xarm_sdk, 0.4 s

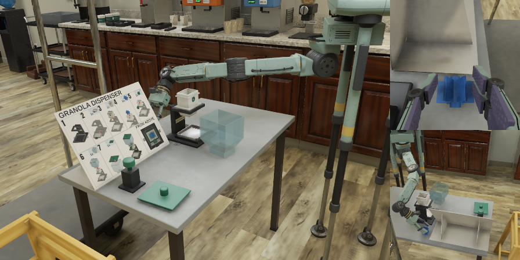R 962 177 63, 20 68 -71, 95 -30 -1, 54. Base. Camera 375 1539 686, 24 -88 -42, -97 -25 -4
arm.set_servo_cartesian([962.1, 177.0, 63.3, -178.9, -44.8, 72.0])
arm.set_gripper_position(379)
base.move(0.0, 0.0, 0.0)

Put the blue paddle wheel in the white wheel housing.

arm.set_servo_cartesian([962.3, 177.1, 63.7, -179.0, -44.8, 72.0])
arm.set_gripper_position(87)
base.move(0.0, 0.1, 0.0)
